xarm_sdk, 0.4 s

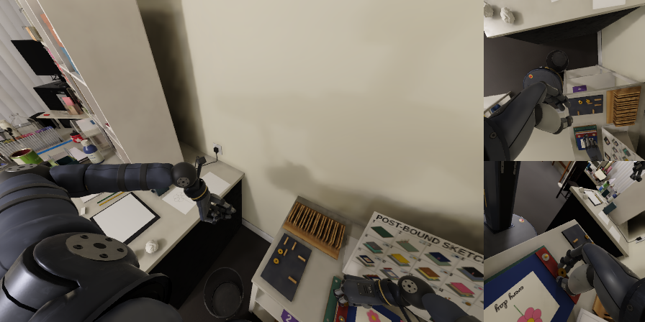R 407 -223 64, 0 -1 -100, -24 97 -1, 13, tips 15 33 124, 24 61 125, 6 60 125, -10 41 57, -22 41 52. L 388 235 305, 33 -81 -49, 19 -45 87, 17, tips 15 -31 125, 24 -62 126, 6 -63 125, -10 -40 66, -21 -39 60. Base. Camera 125 41 810, 67 37 -64, 48 -88 0
right.set_servo_cartesian([407.3, -223.2, 63.6, -179.5, -0.2, -165.9])
right.set_gripper_position(113)
right.move_thumb(14.6, 32.7, 123.8)
right.move_index(24.5, 61.1, 125.2)
right.move_middle(5.6, 59.8, 125.0)
right.move_ring(-10.1, 41.1, 56.7)
right.move_little(-21.6, 41.0, 51.7)
left.set_servo_cartesian([388.0, 235.0, 304.7, 119.2, 0.0, 22.4])
left.set_gripper_position(147)
left.move_thumb(14.8, -30.9, 124.6)
left.move_index(24.0, -62.3, 125.6)
left.move_middle(6.4, -62.7, 125.0)
left.move_ring(-9.5, -40.3, 66.3)
left.move_little(-21.0, -38.8, 59.9)
base.move(0.0, 0.0, 0.0)

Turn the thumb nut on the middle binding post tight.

right.set_servo_cartesian([407.2, -224.0, 63.5, -179.8, 0.2, -204.2])
right.set_gripper_position(0)
right.move_thumb(17.1, 49.1, 118.4)
right.move_index(22.6, 51.8, 122.3)
right.move_middle(5.4, 52.5, 122.1)
right.move_ring(-10.1, 43.1, 55.7)
right.move_little(-21.5, 41.9, 50.7)
left.set_servo_cartesian([388.2, 235.2, 304.7, 119.2, 0.0, 22.4])
left.set_gripper_position(146)
left.move_thumb(15.5, -31.5, 123.8)
left.move_index(24.0, -62.2, 125.6)
left.move_middle(6.4, -62.8, 125.0)
left.move_ring(-9.5, -40.4, 66.4)
left.move_little(-20.8, -38.8, 59.9)
